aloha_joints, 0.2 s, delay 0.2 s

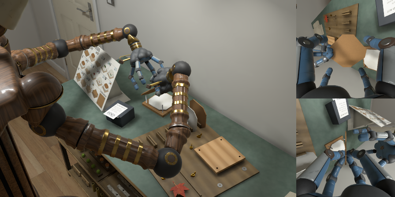R joints 55 66 -71 107 95 -76 11, 699 -123 245, 13 70 -71, 79 36 50, 6, tips 0 -12 178, 13 1 179, 1 13 178, -12 0 178. L joints 33 71 -73 89 104 -76 -5, 714 -40 235, -13 -69 -71, -60 62 -50, 152, tips 0 86 179, 85 0 179, 0 -86 179, -85 0 179. Torso joints 292. Base. Camera -179 -1156 1193, 49 63 -60, 76 -64 -5
[0.576, 1.247, -1.273, 1.553, 1.823, -1.325, -0.088, 0.78, 0.000, 0.086, 0.179, 0.085, 0.000, 0.179, 0.000, -0.086, 0.179, -0.085, 0.000, 0.179, 0.956, 1.147, -1.246, 1.860, 1.662, -1.318, 0.199, 0.03, 0.000, -0.012, 0.178, 0.013, 0.001, 0.179, 0.001, 0.013, 0.178, -0.012, 0.000, 0.178, 0.292, 0.000, 0.000, 0.000]

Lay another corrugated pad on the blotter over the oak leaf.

[0.533, 1.215, -1.285, 1.505, 1.790, -1.303, -0.125, 0.78, 0.000, 0.086, 0.179, 0.086, 0.000, 0.179, 0.000, -0.086, 0.179, -0.086, 0.000, 0.179, 0.956, 1.147, -1.245, 1.861, 1.662, -1.318, 0.199, 0.00, 0.001, -0.005, 0.175, 0.001, -0.003, 0.172, 0.000, 0.002, 0.172, -0.002, 0.003, 0.172, 0.293, 0.000, 0.000, 0.000]
